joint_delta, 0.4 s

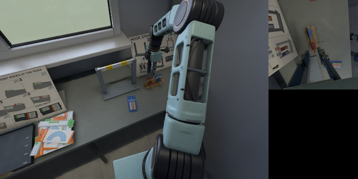R joints 29 47 19 82 -17 54 -105, 584 -163 136, -1 1 -100, -99 -17 1, 34. Torso joints 421. Base. Camera -6 114 732, 61 -17 -77, -26 -96 0

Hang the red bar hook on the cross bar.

R498509496506495482504500 B500500500
